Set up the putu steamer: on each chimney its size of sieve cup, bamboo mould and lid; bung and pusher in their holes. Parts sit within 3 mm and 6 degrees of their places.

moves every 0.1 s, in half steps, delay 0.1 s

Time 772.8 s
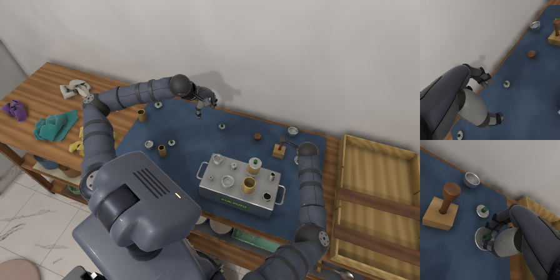C554 R596738399500600500558500581006t516536625i523557625m506558625r490540561l479539555e571691298 L492689426499600500434500425059t515491624i524416625m506416625r490460566l479461559e397660405

R440426460498476501500t500511496i499495499m500494498l500500498
R437430457498474501500r500501498l500501498
R434436456499474503500m499493497
R432438455499472503500i499495498r499501498l500501499
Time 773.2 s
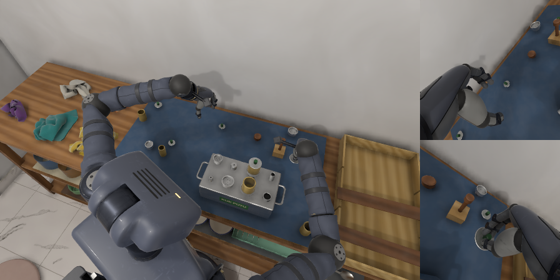C554 R584722390501600500545500589006t516537624i524557625m507558626r491540558l479540553e578688289 L492689426499600500434500425059t515491624i524416625m506416625r490460566l479461559e397660405

R431442453498470501500r499501499l500501499
R429444452500470500500e519480471
R427446453501470502500e516482475
R426448451499470503500r500501499l500501499
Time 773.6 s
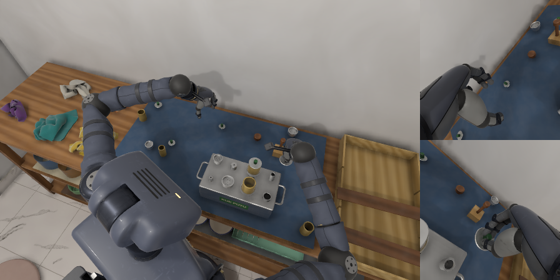C554 R569709380501600500525499597005t515537624i524556625m506558625r490541557l478541552e582685282 L492689426499600500434500425059t515491624i524416625m506416625r490460566l479461559e397660405

R423452450498470501500
R423456450498472501500
R421462448498474501500
R420468447499476503500
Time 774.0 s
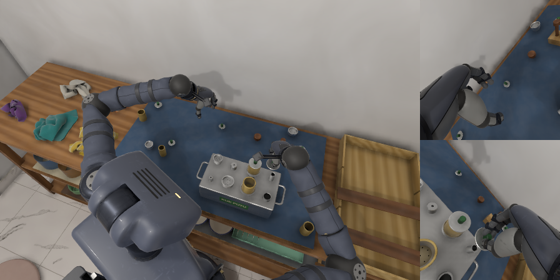C554 R553699369501600500503500600005t515537624i524556625m506558625r490542556l478542551e584683279 L492689426499600500434500425059t515491624i524416625m506416625r490460566l479461559e397660405

R423482450499478503500
R429496454498482501500
R447514466498488501500
R467530480499490503500
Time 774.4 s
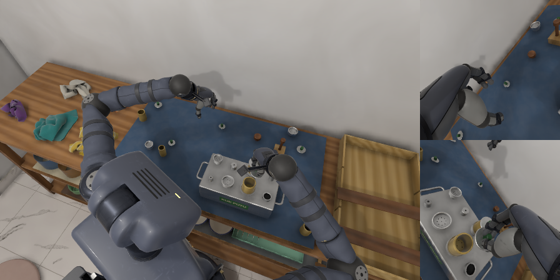C554 R537694358501600500487500599005t515537624i524556625m506558625r490542556l478542551e584682278 L492689426499600500434500425059t515491624i524416625m506416625r490460566l479461559e397660405

R486530490t500509497i499497499m500494497r500501500
R497520497t500507498m500495498
R500508500
hold
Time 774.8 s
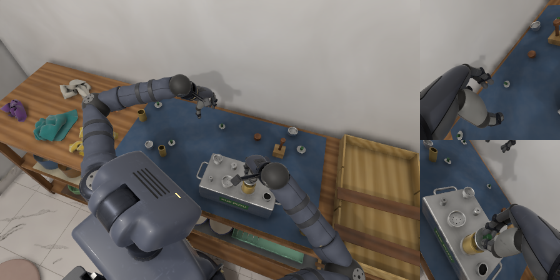C554 R532700356500600500483500599006t515536624i523556625m506558625r490543556l478542551e584686276 L492689426499600500434500425059t515491624i524416625m506416625r490460566l479461559e397660405

R500500500l500500501
hold
hold
R500504496
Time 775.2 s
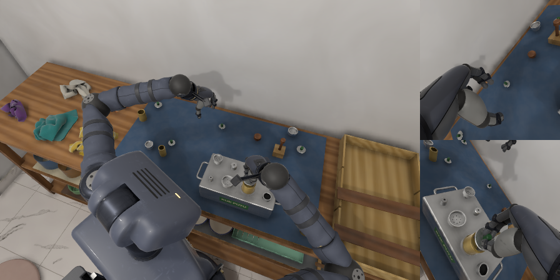C554 R532700356500600500483500599006t515536624i523556625m506558625r490543556l478542551e584686276 L492689426499600500434500425059t515491624i524416625m506416625r490460566l479461559e397660405

R500508494
R499508496
R499508498
R500510500
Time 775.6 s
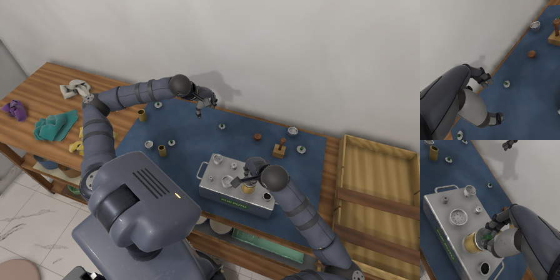C554 R532702355500600500483500599006t515536624i523556625m506558625r490543556l478542551e584687275 L492689426499600500434500425059t515491624i524416625m506416625r490460566l479461559e397660405

R500510500
R500510500
R499510498
hold
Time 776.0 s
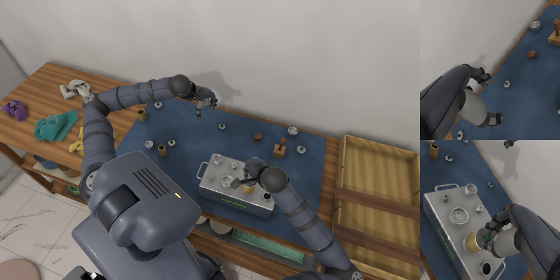C554 R532704355500600500483500599006t515536624i523556625m506558625r490543556l478542551e584688274 L492689426499600500434500425059t515491624i524416625m506416625r490460566l479461559e397660405

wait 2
R500500500t500504499i500499500m500498499
R500498500t500501500i500500501m500499500
Rt500498500i500501500m500502500
R500496500t500497500i500503500m500503500
R500484500t500496499i500504499m500504499
R504472499t500501500i500500499m500499500
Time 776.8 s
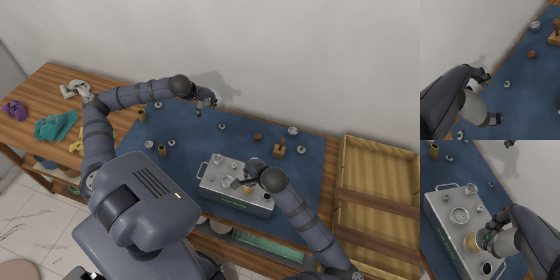C554 R532704355500600500483500599010t515534625i523558625m506560625r490543556l478542551e584688274 L492689426499600500434500425059t515491624i524416625m506416625r490460566l479461559e397660405

R517468489499502498500t500493500i500507500m500507500r500499502l501498502
R539470479501504497500t500486500i500516500m500515500r500498506l500499503
R562488466502508499500t500480500i500521501m500520500r500499505l501498505
R582510457501512502500r500499503e518492410
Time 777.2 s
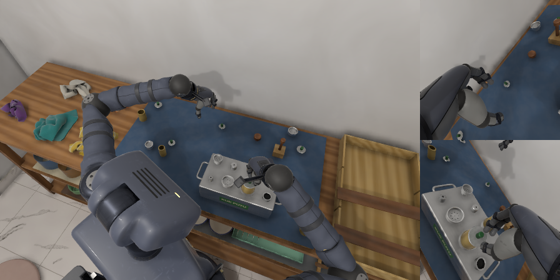C554 R536698353501600500484500599024t515527625i524566625m506567625r490542558l478541553e585684272 L492690426499600500434500425059t515491624i524416625m506416625r490460566l479461559e397660405

R589524452500516500500r500500502
R587530453500518500500r500500502l500500502
R584534456500518500500r500500502
R583538458500518500500r500500502l500500502
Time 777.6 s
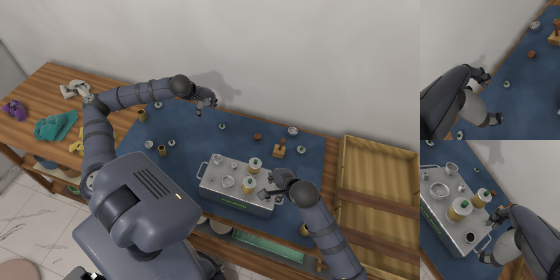C554 R555702343500600500496500600053t515513625i524581626m506581625r490541563l479540557e588684251 L492689426499600500434500425059t515491624i524416625m506416625r490460566l479461559e397660405

R582542457500518500500r500500502
R580548457500518500500
R576554459499518498500r500499501l501500501
R571558463499518498500r500499501
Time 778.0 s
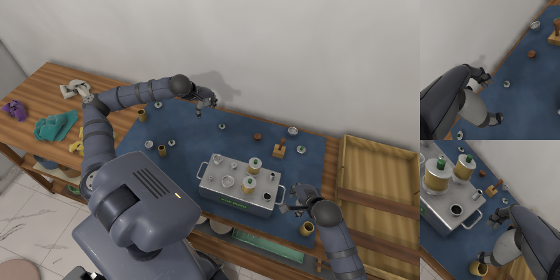C554 R572711333500600500509500600054t515512625i524581626m506581625r490541565l478540559e586682233 L492689426499600500434500425059t515491624i524416625m506416625r490460566l479461559e397660405

R561562469500514500500
R550564475500512500500
R534558483500510500500
R517550489499506498500
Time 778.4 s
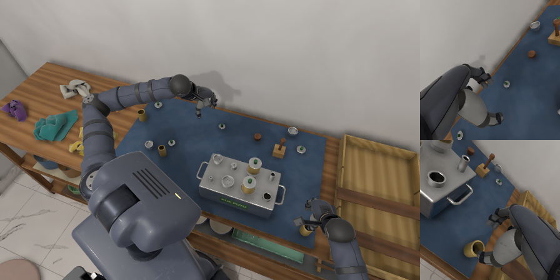C554 R586725326500600500521500598054t515512625i524581626m506581625r490540566l479539560e583681222 L492689426499600500434500425059t515491624i524416625m506416625r490460566l479461559e397660405

R507536495
R502520499500502500500
R500508500
hold
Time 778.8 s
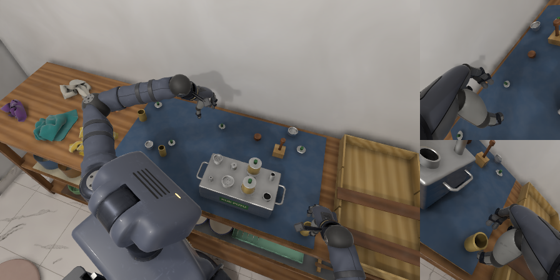C554 R589733325500600500524500597054t515512625i524581626m506581625r490540566l479539560e582683221 L492689426499600500434500425059t515491624i524416625m506416625r490460566l479461559e397660405

hold
hold
R500510500
R500520500
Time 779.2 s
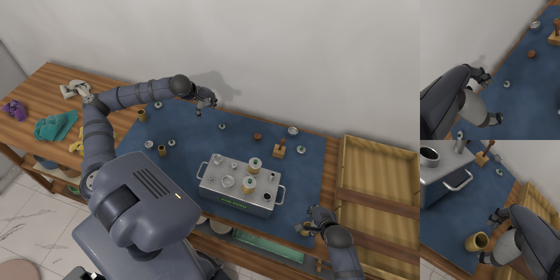C554 R589733325500600500524500597054t515512625i524581626m506581625r490540566l479539560e582683221 L492689426499600500434500425059t515491624i524416625m506416625r490460566l479461559e397660405

R501530497t500505500i500498500m500498500l500500499
R501532497t500503500i500497500m500497500l500499500
R499526498t500505500i500495500m500495500
R500518500t500504500i500495500m500495500
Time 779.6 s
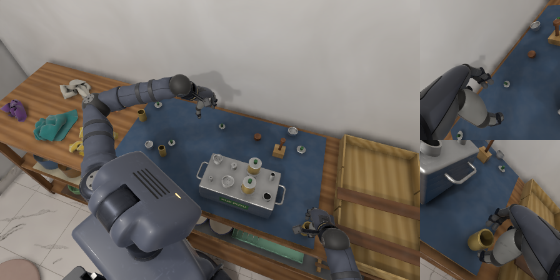C554 R589740324500600500524500597049t515515625i524579626m506579625r490540566l479539559e581685221 L492689426499600500434500425059t515491624i524416625m506416625r490460566l479461559e397660405

R500510500t500504500i500494500m500495500
R500504500t500504500i500494500m500495500
R500502500t500504500i500494500m500495500
R500502500t500504500i500494500m500495500
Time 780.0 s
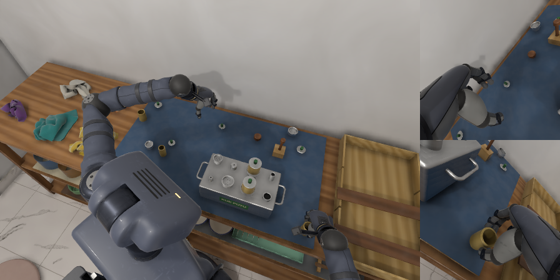C554 R589742324500600500524500597038t515520625i524572626m506573625r490540566l479539560e581686221 L492689426499600500434500425059t515491624i524416625m506416625r490460566l479461559e397660405

Rt500499500i500499500m500495500
R500502500m500495500
Rt500505499i500495499m500499499
Rt501512498i499493499m500498499r500500498l500501498
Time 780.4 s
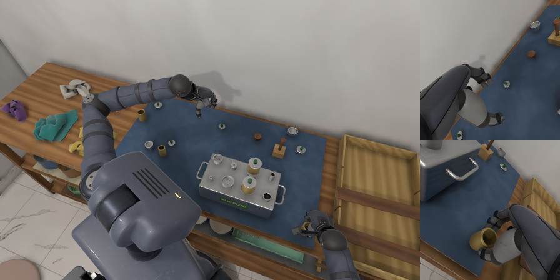C554 R589742325500600500524500597036t515518625i524570626m506568626r490540566l479539560e581686221 L492689426499600500434500425059t515491624i524416625m506416625r490460566l479461559e397660405

R499498498t500510498i500495499m500500499r500500497l501500497
R498486501t501510498i499495498m500498499
R496470501t501511498i499493498m500497499r500500497l501500497
R482452509502498499500t501511498m500496498r500500497
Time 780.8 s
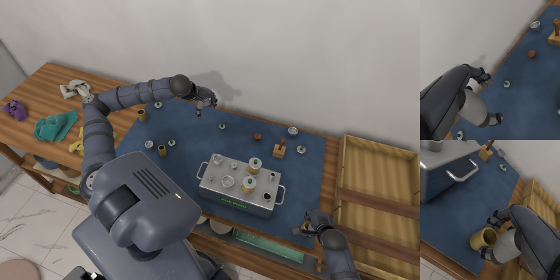C554 R589740325500600500524500597034t515521624i524570625m506569625r490540563l479539557e581685221 L492689426499600500434500425059t515491624i524416625m506416625r490460566l479461559e397660405

R466440517500494500500m500496499l500500497
R452430525500492500500t501512498i499492499r500500497l500500498e514490525
R441422531500492500500l500500498
R434422533500490500500m500496499r500501497l500501498
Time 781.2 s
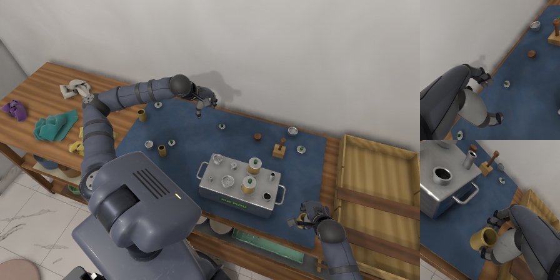C554 R581726329501600501520499598033t515521624i524570626m506569625r491540560l479539554e583683224 L492689426499600500434500425059t515491624i524416625m506416625r490460566l479461559e397660405

R432424534498490501500t502514498i499491498m500495499
R432426534498490501500t502515497m500494498
R430428535500488500500i498490497r499501499l500501499
R426430536500486500500
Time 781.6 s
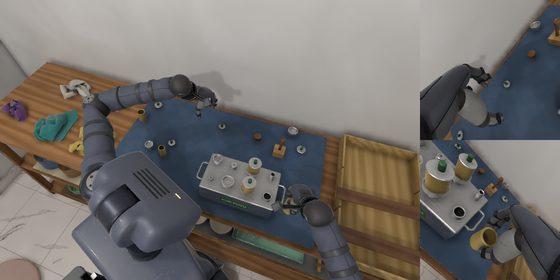C554 R566710336501600500512500599033t515521624i524569626m506569625r491541557l479540552e586684237 L492689426499600500434500425059t515491624i524416625m506416625r490460566l479461559e397660405

R424432537501486502500l500501499
R423436540501486502500i499491498r500501499l500501499
R421440540500486500500
R419444541500488500500
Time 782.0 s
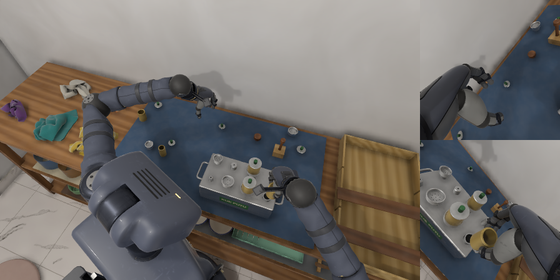C554 R549695345500600501501499600033t515521624i524569626m506569625r490542556l478541551e588683257 L492689426499600500434500425059t515491624i524416625m506416625r490460566l479461559e397660405

R417448540500488500500
R414460543500488500500
R410474544500488500500
R412504544500488500500
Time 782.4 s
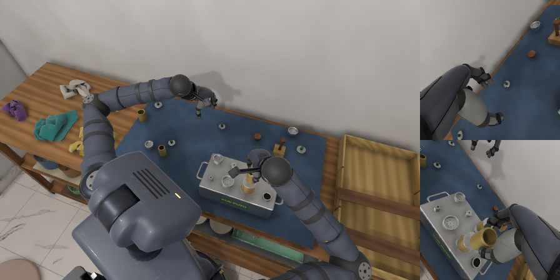C554 R530685354501600500492500600033t515521624i524569626m506569625r490542556l478542551e585677280 L492689426499600500434500425059t515491624i524416625m506416625r490460566l479461559e397660405

R419532541501490502500
R441560531501492502500
R466574517500492500500
R485570506502494499500
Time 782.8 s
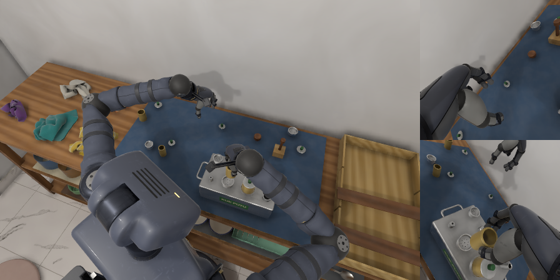C554 R515694362500600500485500599033t515521624i524569626m506569625r490542556l478542551e578680295 L492690426499600500434500425059t515491624i524416625m506416625r490460566l479461559e397660405

R494556500503496501500
R497538499e503518484
R500522500
R500510500
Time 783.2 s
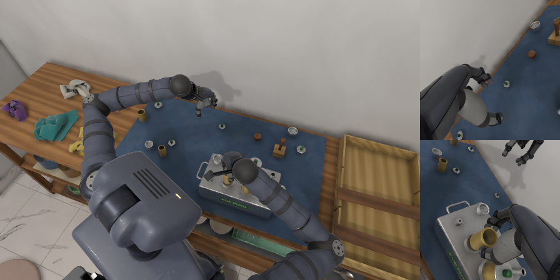C554 R513705362500600500482500598033t515521624i524569626m506569625r490542556l478542551e577687292 L492689426499600500434500425059t515491624i524416625m506416625r490460566l479461559e397660405

hold
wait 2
R500502500
R503504501
R503508501
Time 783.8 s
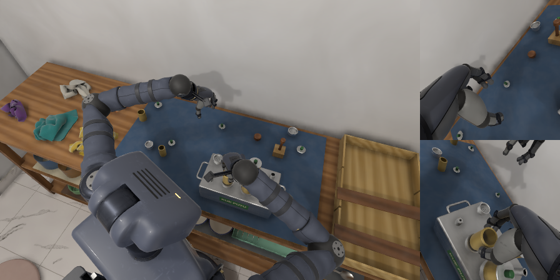C554 R513706362500600501482499598033t515521624i524569626m506569625r490542556l478542551e577688291 L492689426499600500434500425059t515491624i524416625m506416625r490460566l479461559e397660405

R502510499
R499512498
R499510498
R500510500
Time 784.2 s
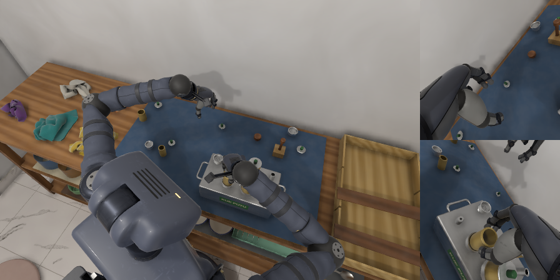C554 R514708362500600501482499598033t515521624i524569626m506569625r490542556l478542551e577689291 L492689426499600500434500425059t515491624i524416625m506416625r490460566l479461559e397660405

R500512500
R500512500
hold
hold
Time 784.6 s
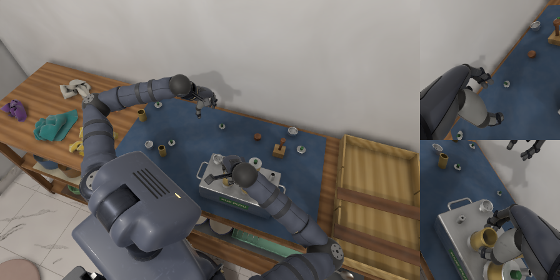C554 R514710362500600500482500598033t515521624i524569626m506569625r490542556l478542551e577690290 L492689426499600500434500425059t515491624i524416625m506416625r490460566l479461559e397660405

R500500500
hold
Rt501512497i499492498m500496499r500501500
Rt500505499i500497499m500499499
R500498500t500499500i500501500m500501500r500499500
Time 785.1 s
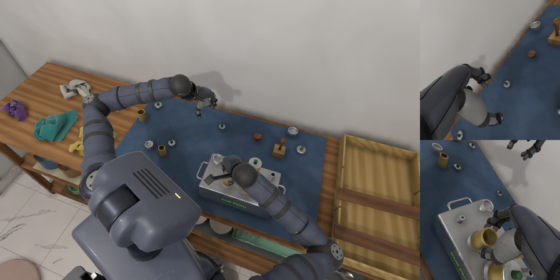C554 R514711362500600501482499598033t515521624i524569626m506569625r490542556l478542551e576690290 L492689426499600500434500425059t515491624i524416625m506416625r490460566l479461559e397660405

R500496500t500498500i500502500m500502500r500499500
R500494500t500497500i500503500m500503500
R499484498t500496500i500504500m500504500
R501472497t500494500i500509500m500508500r500499502l500499501
